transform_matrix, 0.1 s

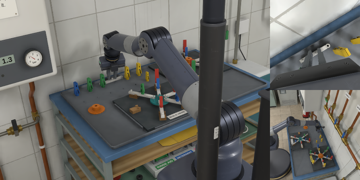R 799 -12 31, 37 -8 -93, -23 -97 0, 19. Base. Camera -599 648 772, 77 -43 -47, -51 -86 -6
matrix: 0.903 -0.227 0.365 0.799 -0.211 -0.974 -0.085 -0.012 0.375 0.000 -0.927 0.031; gripper: 0.019
base: 0.000 0.000 0.000

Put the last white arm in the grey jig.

gripper: 0.000
